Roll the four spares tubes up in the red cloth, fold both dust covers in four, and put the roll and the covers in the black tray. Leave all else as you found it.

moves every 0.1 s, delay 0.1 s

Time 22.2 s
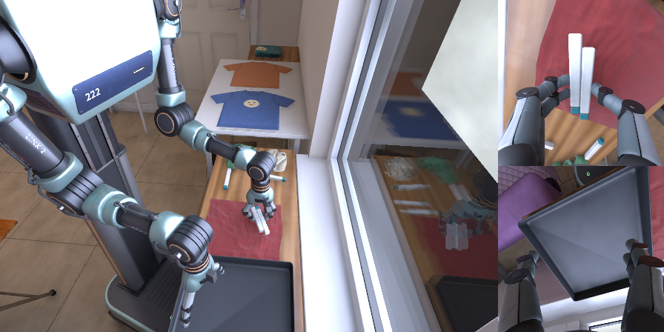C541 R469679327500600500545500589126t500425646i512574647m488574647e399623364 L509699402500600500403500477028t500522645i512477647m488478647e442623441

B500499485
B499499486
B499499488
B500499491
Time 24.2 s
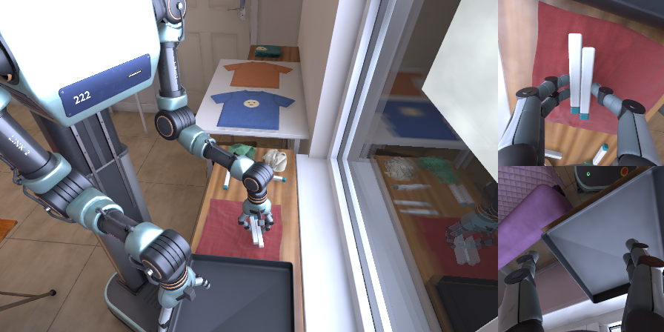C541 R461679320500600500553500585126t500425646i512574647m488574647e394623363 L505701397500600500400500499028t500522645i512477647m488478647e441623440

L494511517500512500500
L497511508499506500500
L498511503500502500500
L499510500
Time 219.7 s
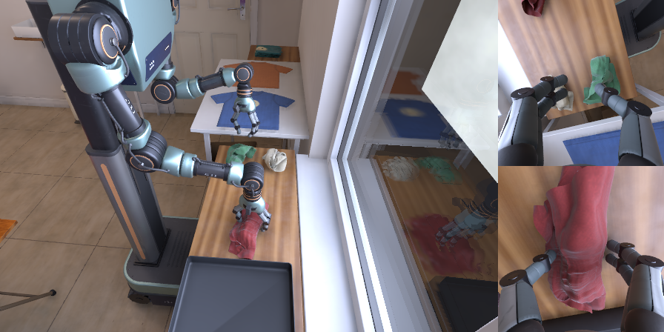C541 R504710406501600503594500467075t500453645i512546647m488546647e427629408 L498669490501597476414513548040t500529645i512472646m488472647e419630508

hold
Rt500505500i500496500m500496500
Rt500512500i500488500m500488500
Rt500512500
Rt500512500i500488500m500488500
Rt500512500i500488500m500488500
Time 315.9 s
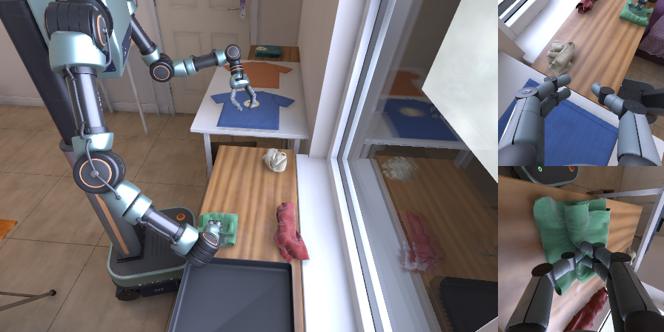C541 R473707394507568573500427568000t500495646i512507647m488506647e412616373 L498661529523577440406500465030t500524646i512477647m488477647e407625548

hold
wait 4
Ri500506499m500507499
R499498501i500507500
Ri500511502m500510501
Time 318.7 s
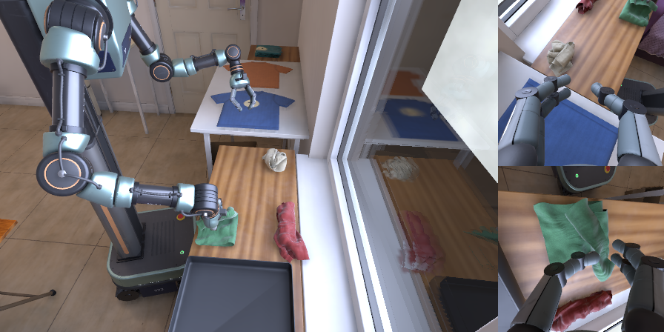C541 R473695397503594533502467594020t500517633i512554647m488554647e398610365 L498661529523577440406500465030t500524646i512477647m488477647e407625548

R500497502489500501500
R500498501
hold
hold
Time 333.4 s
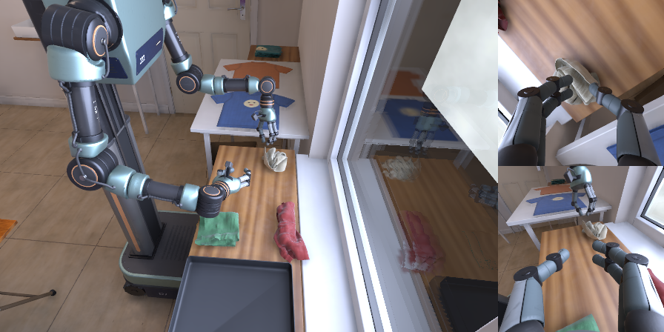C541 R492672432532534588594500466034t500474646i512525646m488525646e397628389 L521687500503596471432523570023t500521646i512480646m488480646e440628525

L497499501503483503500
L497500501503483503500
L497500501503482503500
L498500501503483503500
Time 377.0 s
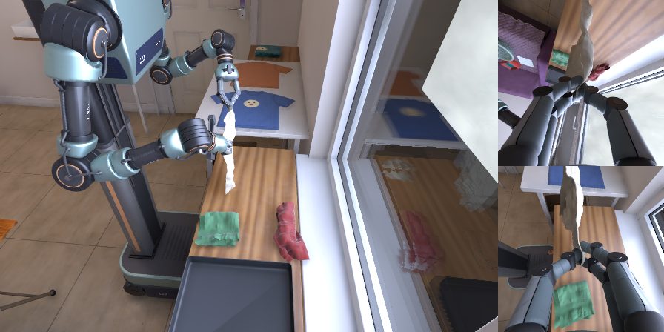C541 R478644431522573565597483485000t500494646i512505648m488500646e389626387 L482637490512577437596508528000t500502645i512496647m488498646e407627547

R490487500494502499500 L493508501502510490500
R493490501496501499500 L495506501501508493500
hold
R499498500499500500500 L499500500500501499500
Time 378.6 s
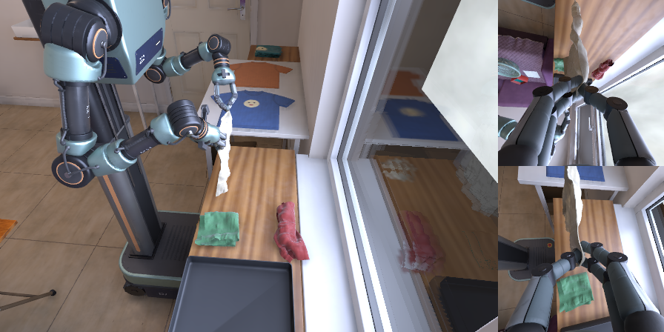C541 R475640431525577559597481484000t500494646i512505648m488500646e388626390 L480640491513577437598498517000t500502645i512496647m488498646e403626548

hold
B498500500
B489501501
B474501502
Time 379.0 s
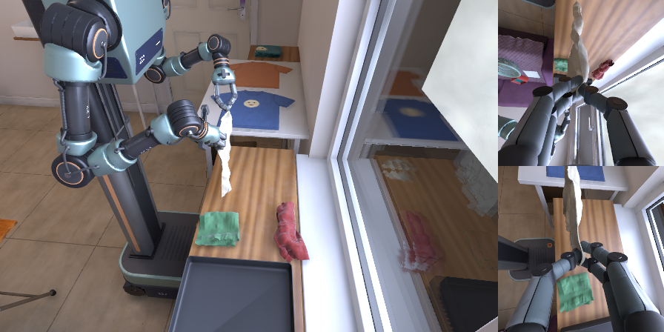C541 R474640431524577559597481484000t500494646i512505648m488500646e386626390 L480640491513577437598498517000t500502645i512496647m488498646e401626548

B460502503
B454502503
B457503503
B471502502
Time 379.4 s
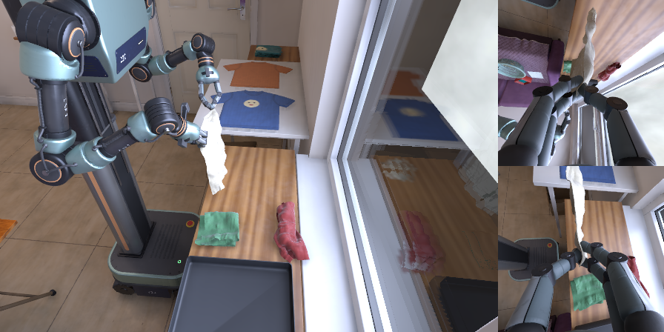C541 R454639435525577559597480485000t500494646i512505648m488500646e369626392 L459639494514577437598497518000t500502645i512496647m488498646e382626551

hold
L511503499
hold
hold
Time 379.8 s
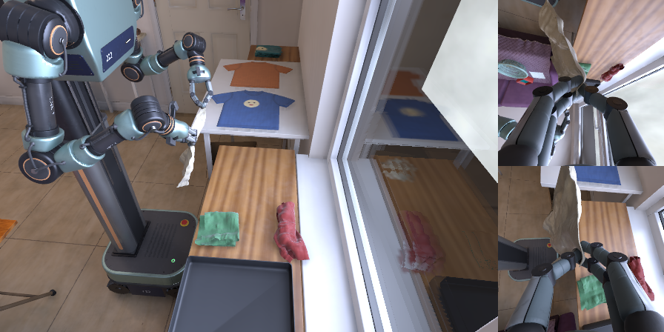C541 R455640435524577559597481485000t500494646i512505648m488500646e367627393 L459640495513577437598498519000t500502645i512496647m488498646e380626551

hold
hold
hold
hold
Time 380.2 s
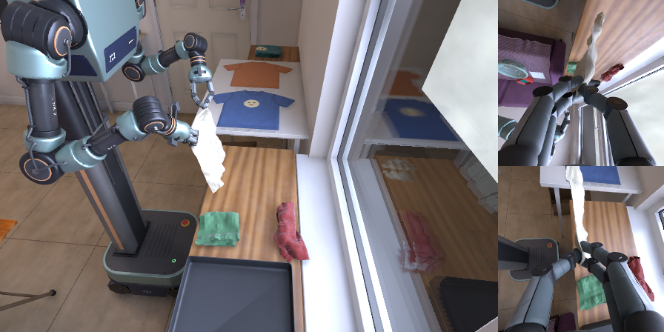C541 R452639435524577559597481485000t500494646i512505648m488500646e367626393 L457640495514577437598497518000t500502645i512496647m488498646e379626551

hold
hold
hold
hold
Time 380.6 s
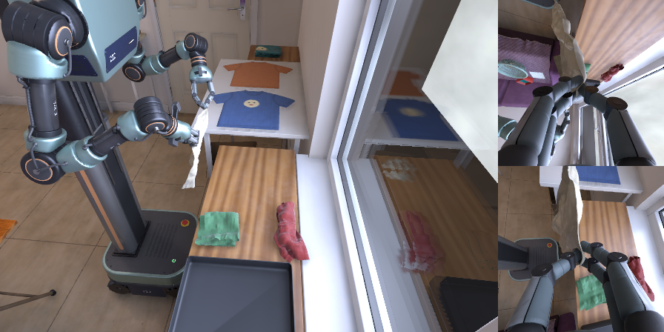C541 R454640435524577559597481485000t500494646i512505648m488500646e367626393 L458640495514577437598498518000t500502645i512496647m488498646e380626551

hold
hold
hold
hold
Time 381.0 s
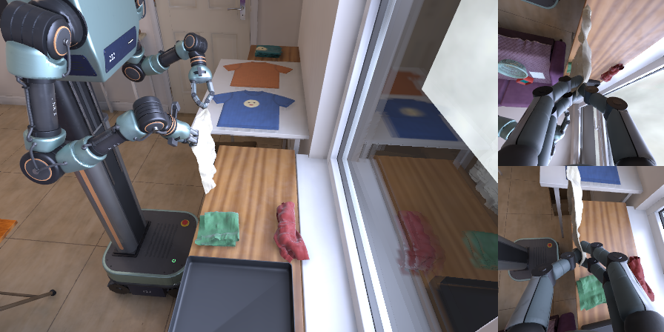C541 R453640435524577559597481485000t500494646i512505648m488500646e367626393 L458640495514577437598497518000t500502645i512496647m488498646e380626551

hold
hold
hold
hold
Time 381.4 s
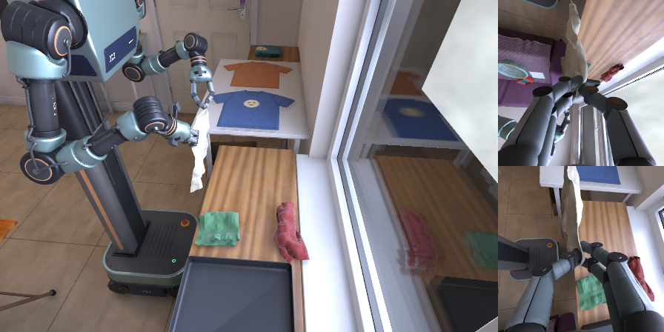C541 R453640435524577559597481485000t500494646i512505648m488500646e367626393 L458640495514577437598498518000t500502645i512496647m488498646e380626551

R495504500 L495504500500499501500
R491509501499500501500 L491509500
R489515501 L489515501501498502500
R490520501498500501500 L490519501502498503500
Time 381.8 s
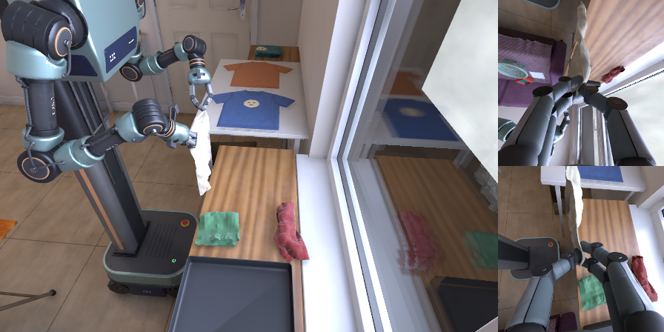C541 R450645435523578558597482486000t500494646i512505648m488500646e363626395 L455645495513578438598500521000t500502645i512496647m488498646e375625550

R493525501497500502500 L493523500503499502500
R497527501496500502500 L497527500504499502500
R499525500496500501500 L499526500504499502500
R500523500497500501500 L500523500504499501500
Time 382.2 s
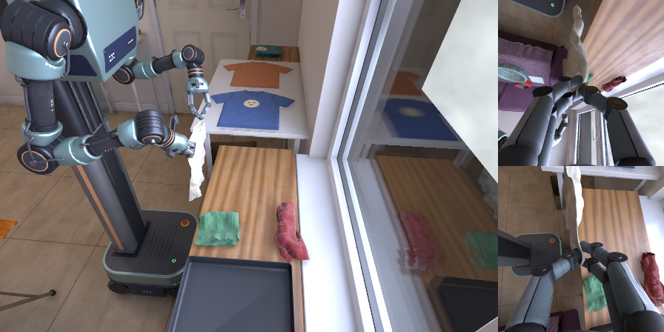C541 R449655436521581555598483486000t500494646i512505648m488500646e359626405 L454655495512581442597502522000t500502645i512495647m488498647e370626541

R505520500497500501500 L505519499503499501500
R511516499497500501500 L511516499503499502500
R518513499497500502500 L518514499
R523513499497499502500 L523513499502499501500
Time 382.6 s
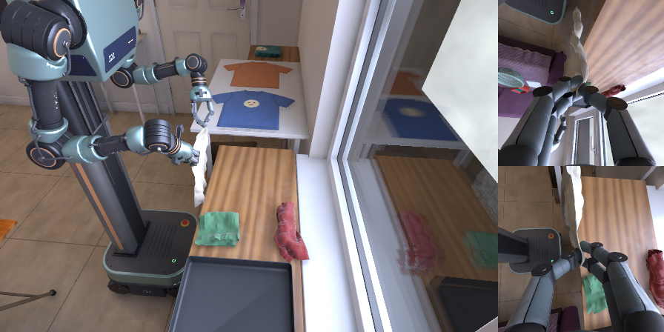C541 R455664435519584551598485488000t500494646i512505648m488499646e364628410 L459664494511583446597503524000t500502645i512495647m488498647e374628535

R527512499 L527512499503499501500
R528511498498500501500 L529511498503499502500
R528511498 L528511498
R527511498498500501500 L527511499502499501500
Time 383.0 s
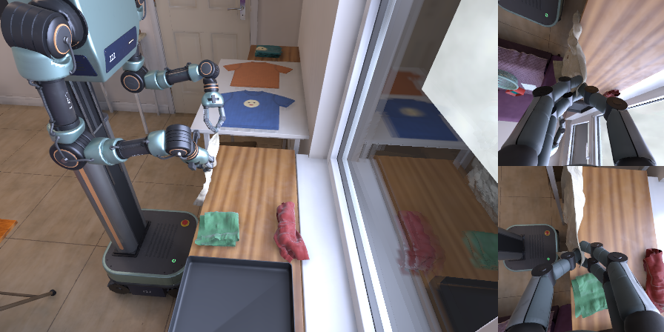C541 R466668434517585550598487489000t500494646i512505648m488499646e377630412 L470668494509585448597505525000t500502645i512495647m488498647e386630531

R525512499 L525512499
R523511499498501500500 L522511499502499501500
R522511499498501500500 L521512499
R522512499498500500500 L522512498502499500500
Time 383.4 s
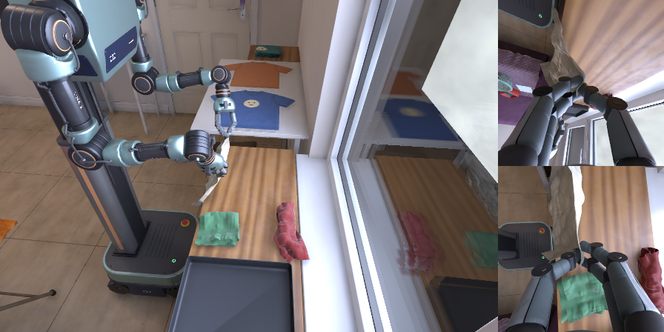C541 R477674434516586548599488489000t500495646i512505648m488499646e388631413 L481674493508586450596506526000t500502645i512495647m488498647e397631528

R522512498 L522512499
R522511498499500500500 L522511499501499501500
R522511498499500500500 L523511499501499501500
R522511499498500500500 L523511499502499500500
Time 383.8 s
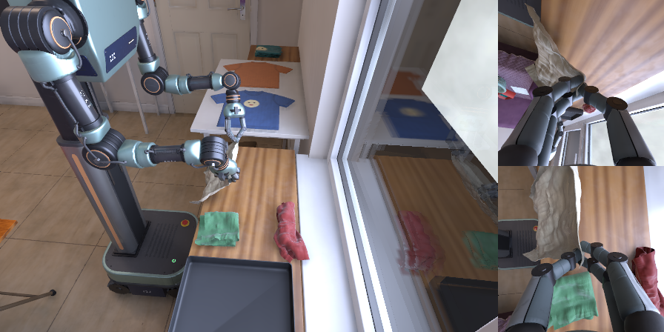C541 R487680433516587546599488489000t500495645i512505648m488500647e398630412 L491680492508587452596506527000t500502645i512495647m488498647e407630527

R523511499 L522511499502499500500
R523510499499500500500 L522510499
R522509498499501500500 L522510498501499500500
R523509498498501500500 L523509498502499500500
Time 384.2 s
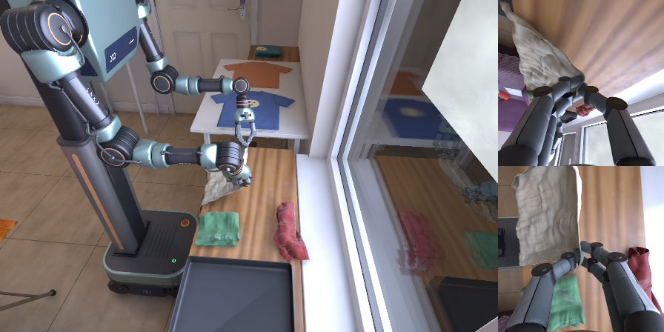C541 R498685432515588544599488489000t500495645i512505648m488499647e409627412 L503686491508588454596506529000t500502645i512495647m488498647e418628526

R523509499 L523508498
R523508499498500499500 L523508499502500500500
R523508499 L523508499502499500500
R523507499498501500500 L524508499502499499500
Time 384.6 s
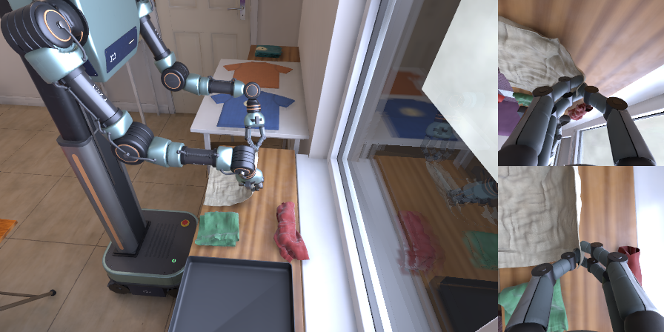C541 R509690431515589542599488489000t500495645i512505648m488499647e420623411 L514690490508589456595506529000t500502645i512495647m488498647e429623524

R524507498498501499500 L524508499502499499500
R524507498498500499500 L523507499502499499500
R519505499498500499500 L518505499
R513502499 L513503499501499499500
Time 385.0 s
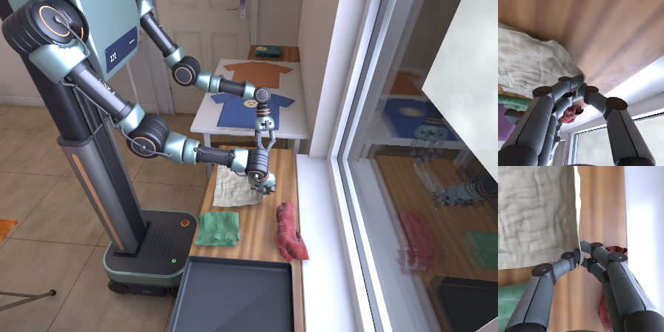C541 R518693430516590540599487489000t500495645i512505648m488499647e432616411 L522693489509590458595504530000t500502645i512495647m488498647e441616523

R505501500 L506500500
hold
hold
hold
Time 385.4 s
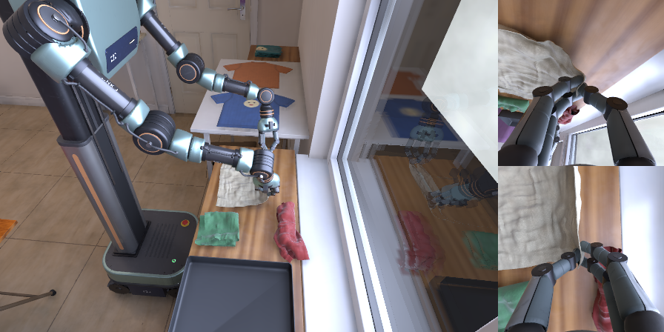C541 R520693430517590539599487489000t500495645i512505648m488499647e434615411 L524693489510590458595504531000t500502645i512495647m488498647e443615522

hold
R496496500 L496496500
R492492500500500499500 L492491500501500499500
R486490500 L486488500
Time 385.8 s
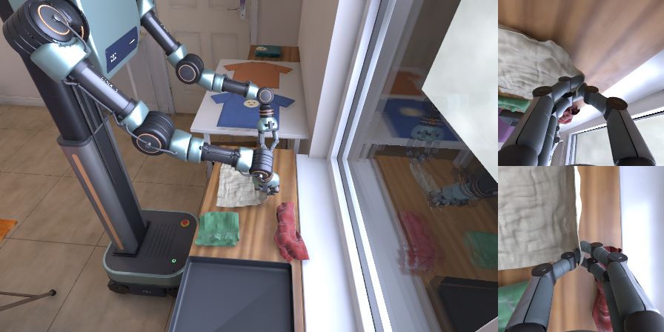C541 R519692430517590539598486489000t500495645i512505648m488499647e431617411 L523692489510590459595503531000t500502645i512495647m488498647e440617522

R483489499500500498500 L482488500500500499500
R481493499500500497500 L480492500500499498500
R481497499500500497500 L479497499501499498500
R481499499500500497500 L478500499501498498500
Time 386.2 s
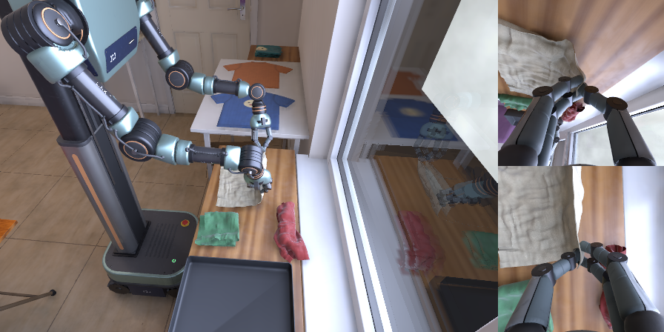C541 R511689430520590539598483489000t500495645i512505648m488499647e420623412 L515689489513590460595500532000t500502645i512495647m488498647e429623522

R480500499501500497500 L478500499500498497500
R479500499501499496500 L477499499500498497500
R480499499500499496500 L477499500501498497500
R480501500500500497500 L477501500501498498500
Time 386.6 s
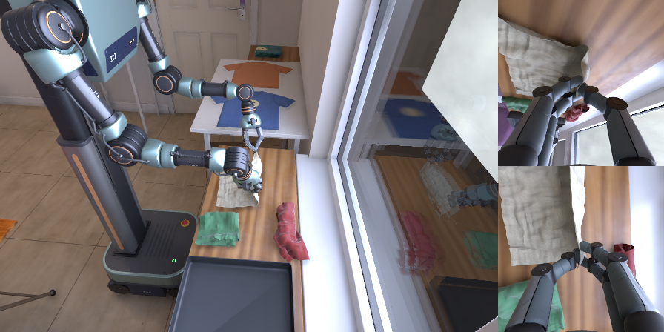C541 R502689430525588540597477490000t500495645i512505648m488499647e409627412 L505689489519590461594496535000t500502645i512495647m488498647e416628521

R481503500500500497500 L479503499500498498500
R481505499501500497500 L480505499500498498500
R482507499501500497500 L480507500500498498500
R481509499500500497500 L479509500500498498500
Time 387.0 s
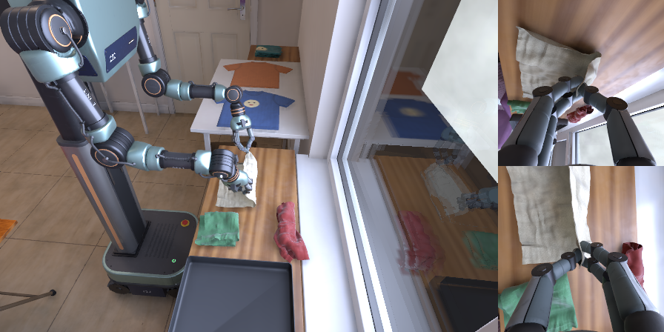C541 R494692430529587540596473490000t500495645i512505648m488500647e399630412 L496692489523589461592493538000t500502645i512495647m488498647e405630520

R481509500500500497500 L480509500500498498500
R481510500500500497500 L480510500500498498500
R482510500500500497500 L481510500500498498500
R483512500 L482511500500498498500
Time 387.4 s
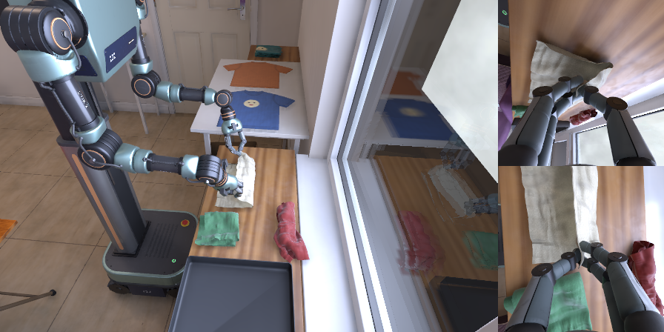C541 R487696430532586540595469490000t500495645i512505648m488500647e390631413 L488696490526589462591491541000t500502645i512495647m488498647e395630519

R484512500500500498500 L483512500500498499500
R484513500500500498500 L483513500500498499500
R484514500500500498500 L483514501500498499500
R485514500 L484515501500498499500
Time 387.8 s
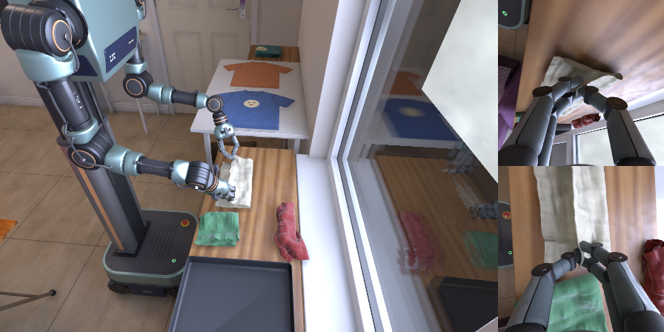C541 R480702430535585540594467490000t500495645i512505648m488500647e384631413 L481702490529588462589489543000t500502645i512495647m488498647e388630519

R485514501499500499500 L485514501501498499500
R489511501 L489511501
R491509501499501499500 L491509501
hold
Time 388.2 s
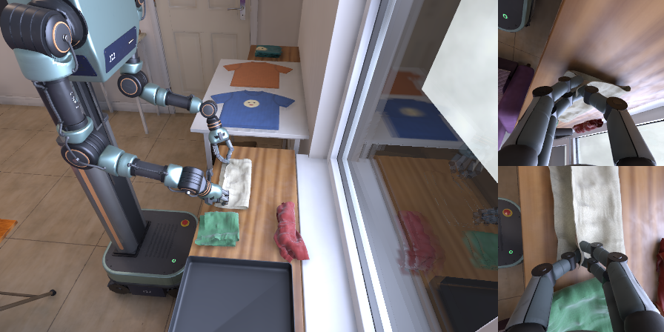C541 R475708430536585539593465490000t500495645i512505648m488500647e380630413 L477707490530588464589488545000t500502645i512495647m488498647e384629519

R498501501 L498501500
hold
R499499500
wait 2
L500499501
hold
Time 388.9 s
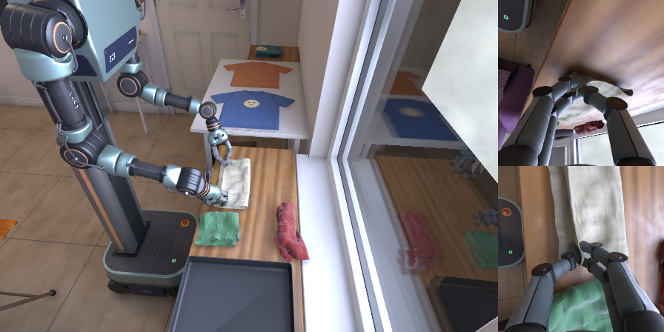C541 R475708430536585539593465489000t500495645i512505648m488500647e380630414 L476707490530588464589488545000t500502645i512495647m488498647e384629519

L500499501
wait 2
L499499500
Rt500521487i500480489m500486491 Lt500480487i500516491m500515491
R499498500500499501500t500499497i500501497m500507499 L499498500500500501500t500503497i500496498m500494498
R498498500500499502500t500479501i500521499m500531501 L499497500t500526501i500473501m500472501
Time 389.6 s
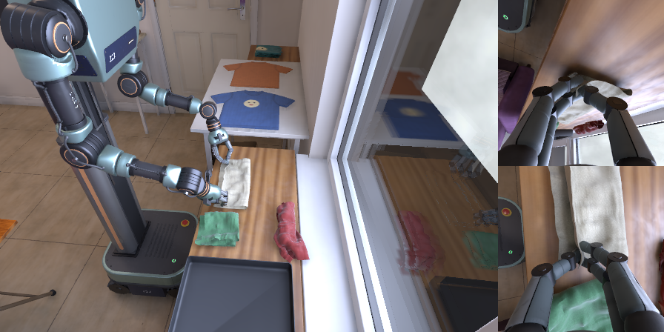C541 R475708430535585539594466490000t500494644i512507647m488502646e380630414 L477707490529588464589489545000t500502643i512495645m488496645e385629519

R498498500t500466501i500528499m500535501 L499497500500500502500t500539501i500465501m500464501
R498498500500500502500t500465501i500528500m500532500 L498497500t500539501i500466501m500466501
R498498500t500479500i500521500m500520499 L499497500499500502500t500521499i500482499m500481499
R497499500500499502500t500487499m500510499 L498498500499501502500t500507499i500494499m500493499
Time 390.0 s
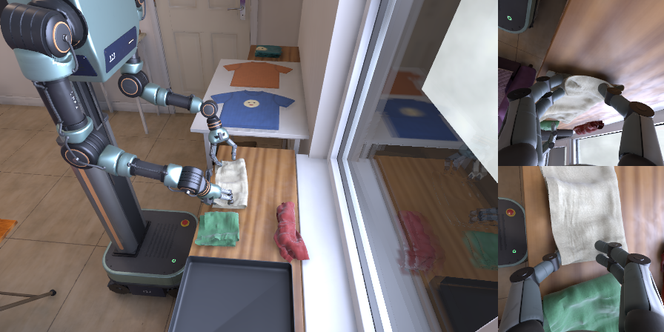C541 R475707430533586539594468490058t500462645i512536647m488538647e381630413 L476706490527589463589492545065t500542645i512460647m488460647e385629519

R497499501500499502500t500492500m500504500 L499498501500501502500
R497499501500499502500t500493500 L499497501500500502500
R498499500500500502500t500495500 L499497500500500502500
R498498500500500502500 L499497500500501502500
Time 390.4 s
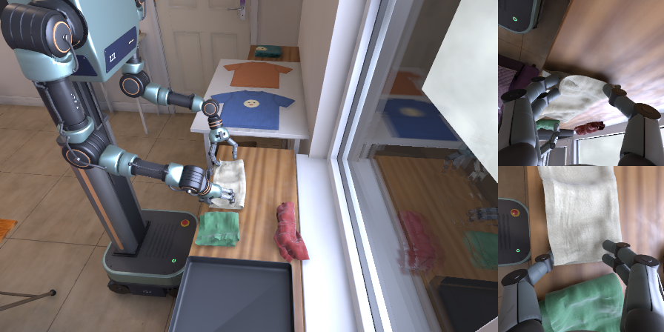C541 R474707430530587539595471491067t500456645i512540647m488540647e381631413 L476706490524590463590495544065t500542645i512460646m488460646e386630520

R499497500500499502500t500499500 L500497500500501502500
R500497500500499502500t500503501 L500497500500500502500
R499497500500500502500t500504501 L499497500500500502500
R499497500500500502500t500504500 L499497500500500502500
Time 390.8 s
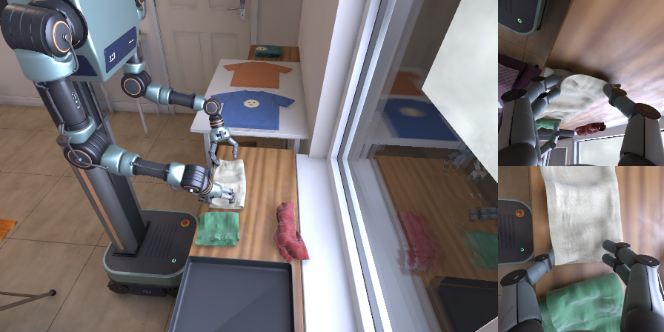C541 R474706430527588540596474492066t500457646i512540647m488540647e382631413 L476705490521590463590497543065t500542645i512460646m488460646e388630520

R499497500500499502500 L499497501500501502500
R500497500500499502500 L499497501500501502500
R500497500500500502500 L499497500500500502500
R499496500500500502500 L500497500500500502500
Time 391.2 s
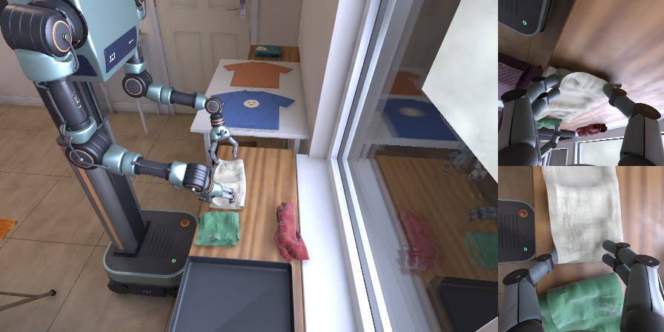C541 R474705430523589540597478492064t500459645i512540647m488540647e384631413 L476704490517591463590500543065t500542645i512460646m488460646e389630520

R499496500500499502500 L499497500500500502500
R499496500500499502500 L499497500500500502500
R499497500500500502500 L500497500500501502500
R500497500
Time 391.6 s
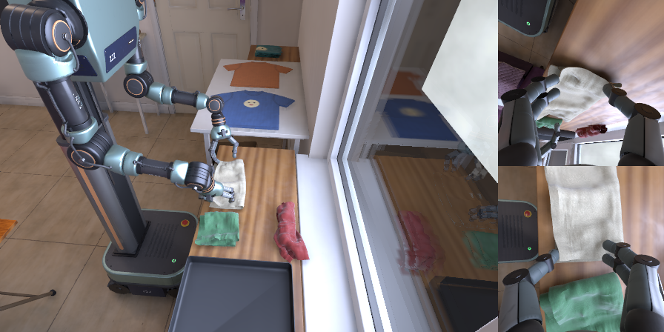C541 R474704430521589540598480493064t500459645i512540647m488540647e385631413 L476703490514592463591503542065t500542645i512460646m488460646e391630520

L499499501
hold
hold
L499499500
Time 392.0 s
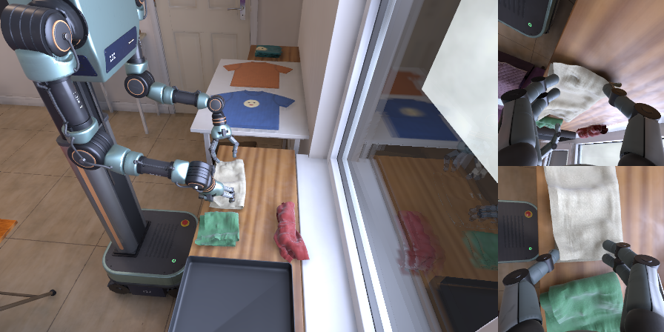C541 R474703430521589540598481493064t500459645i512540647m488540647e385631413 L476703491514592463591503542065t500542645i512460646m488460646e391630520

R497496500t500502500i500498500m500498500 L498495500
R494490499t500507499i500495499m500495499 L497488501
R492484498500498500500t500503500i500498500m500498500 L497480502
R493481496498496500500t500499500 L497471504
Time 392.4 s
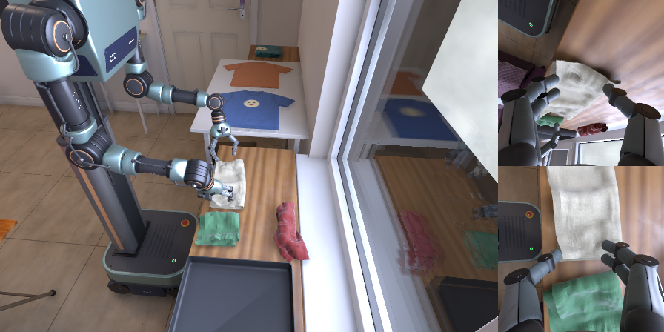C541 R472700430520589540598481494056t500464645i512537646m488537646e383631413 L475698491514592463591503542065t500542645i512460646m488460646e389630520

R496481496496493500500i500501500 L498467507
R498483496493488499500t500498500 L499466509
R499486496492485499500 L499468511
R499487495491484499500 L499468512
